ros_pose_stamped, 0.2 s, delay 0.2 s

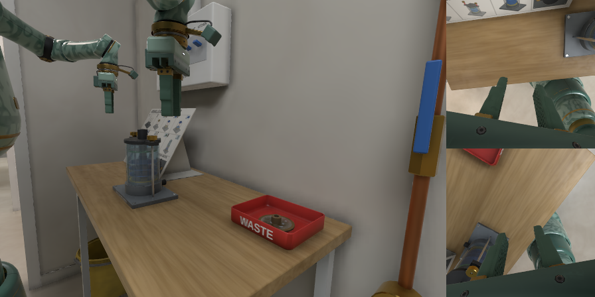R 385 -237 248, 1 0 -100, -71 -71 0, 38. L 382 242 250, -1 0 -100, -34 -94 0, 38. Base. Camera 177 -655 240, 63 77 -14, 78 -63 3
right_pose: {position: {x: 0.3850, y: -0.2374, z: 0.2480}, orientation: {x: -0.924, y: 0.383, z: -0.003, w: 0.001}}
right_gripper: {position: 0.0381}
left_pose: {position: {x: 0.3824, y: 0.2416, z: 0.2495}, orientation: {x: 0.985, y: -0.172, z: -0.005, w: 0.000}}
left_gripper: {position: 0.0384}
base: {forward: 0.0000, left: 0.0000, turn_left: 0.000}

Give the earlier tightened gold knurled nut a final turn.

finished: true
